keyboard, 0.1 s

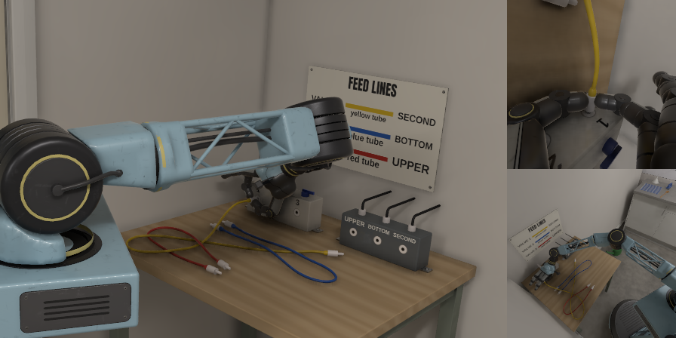R 30 586 1760, -52 69 50, -54 -72 44, 6, tips 0 -16 156, 30 95 176, 0 13 159, -30 95 176. Base. Camera 629, 2 27 96, 100 -6 0

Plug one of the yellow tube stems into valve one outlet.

> d2 w1 e1 x6
